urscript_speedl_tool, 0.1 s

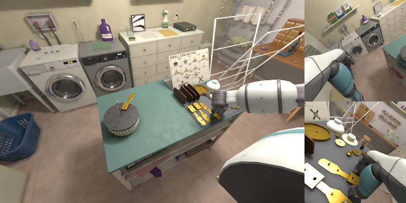R 455 657 509, 1 100 0, 87 0 48, 41, tips 21 27 153, 30 89 154, 6 88 154. L -592 128 59, 0 100 0, 42 0 -91, 119, tips 21 14 152, 30 -130 154, 6 -130 154. Base. Head -25 46. Camera 685, 0 72 69, 100 0 0

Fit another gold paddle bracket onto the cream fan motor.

speedl(in_tool([0.000, 0.000, 0.000, 0.00, 0.00, 0.00]), a=5) # right
rq_move(178) # right
set_thumb([0.000, 0.031, -0.009]) # right
set_index([0.000, -0.030, 0.000]) # right
set_middle([0.001, -0.037, 0.000]) # right
speedl(in_tool([0.000, 0.000, 0.000, 0.00, 0.00, 0.00]), a=5) # left
rq_move(0) # left
set_thumb([0.000, 0.000, 0.000]) # left
set_index([0.000, 0.000, 0.000]) # left
set_middle([0.000, 0.000, 0.000]) # left
set_base([0.000, 0.000, 0.00])
set_head([0.00, 0.00])
